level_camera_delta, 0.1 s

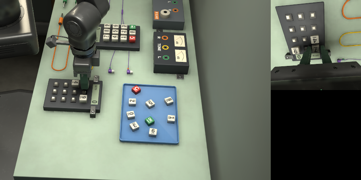R -103 911 855, 0 100 0, 1 0 100, 26. Camera 954, 4 74 67, 100 -5 0

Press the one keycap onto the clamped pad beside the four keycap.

R501493500500500500509
